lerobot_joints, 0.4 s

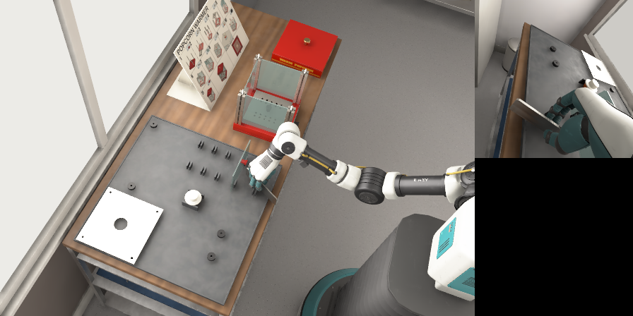R joints 46 2 65 34 -90 -55, 612 -152 52, -2 1 -100, 50 86 0, 14, tips 15 32 124, 23 61 125, 6 61 125, -10 41 66, -21 39 60. Torso joints 342. Base. Camera 531 684 1583, 11 -51 -86, -94 -34 8
{"j1.pos": 45.6, "j2.pos": 2.0, "j3.pos": 65.3, "j4.pos": 33.8, "j5.pos": -89.6, "j6.pos": -54.9, "grip.pos": 14, "thumb_x.pos": 15.2, "thumb_y.pos": 32.2, "thumb_z.pos": 124.1, "index_x.pos": 23.4, "index_y.pos": 60.8, "index_z.pos": 125.2, "middle_x.pos": 6.2, "middle_y.pos": 61.0, "middle_z.pos": 125.1, "ring_x.pos": -9.6, "ring_y.pos": 40.5, "ring_z.pos": 65.6, "little_x.pos": -20.9, "little_y.pos": 38.7, "little_z.pos": 59.8, "t1.pos": 342.0, "forward.pos": 0.0, "left.pos": 0.0, "turn_left.pos": 0.0}

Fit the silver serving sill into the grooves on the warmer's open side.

{"j1.pos": 46.4, "j2.pos": 2.1, "j3.pos": 63.8, "j4.pos": 33.9, "j5.pos": -89.5, "j6.pos": -55.3, "grip.pos": 14, "thumb_x.pos": 14.5, "thumb_y.pos": 31.8, "thumb_z.pos": 124.2, "index_x.pos": 23.3, "index_y.pos": 60.8, "index_z.pos": 125.2, "middle_x.pos": 6.2, "middle_y.pos": 60.6, "middle_z.pos": 125.3, "ring_x.pos": -9.7, "ring_y.pos": 40.7, "ring_z.pos": 65.2, "little_x.pos": -20.6, "little_y.pos": 38.7, "little_z.pos": 59.7, "t1.pos": 342.0, "forward.pos": 0.0, "left.pos": 0.0, "turn_left.pos": 0.0}
